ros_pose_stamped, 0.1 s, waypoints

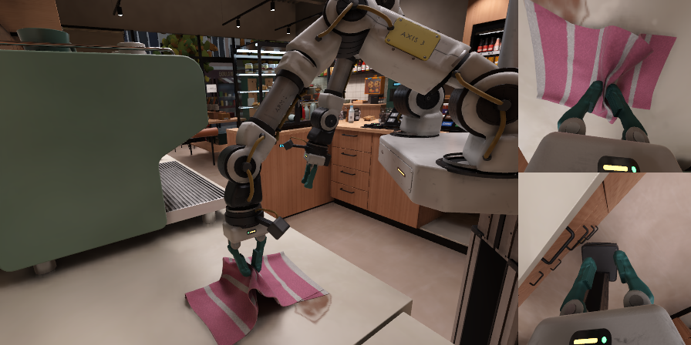R 369 -100 98, 24 7 -97, 27 -96 0, 26. L 456 287 57, -7 8 -99, 77 64 0, 4. Camera 334 705 364, 22 -94 -28, -98 -21 -5
right_pose: {position: {x: 0.3687, y: -0.1003, z: 0.0982}, orientation: {x: -0.983, y: -0.133, z: -0.127, w: 0.017}}
right_gripper: {position: 0.0260}
left_pose: {position: {x: 0.4563, y: 0.2871, z: 0.0574}, orientation: {x: -0.423, y: -0.905, z: -0.024, w: 0.048}}
left_gripper: {position: 0.0039}

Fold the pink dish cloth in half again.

right_pose: {position: {x: 0.3685, y: -0.1005, z: 0.0988}, orientation: {x: -0.983, y: -0.133, z: -0.127, w: 0.017}}
left_pose: {position: {x: 0.4981, y: 0.3032, z: 0.1037}, orientation: {x: -0.424, y: -0.904, z: -0.023, w: 0.048}}
left_gripper: {position: 0.0058}
